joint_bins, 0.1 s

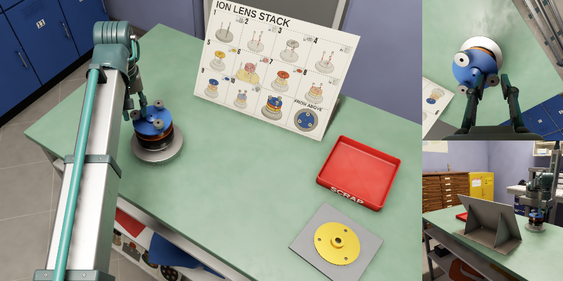R joints -33 102 164 164 0 -103 164, 696 419 146, 0 0 -100, -75 66 0, 33. Torso joints 574. Camera 273 -124 845, 50 36 -78, 55 -83 -3

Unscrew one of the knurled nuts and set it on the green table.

128 128 128 128 128 128 128 89 128
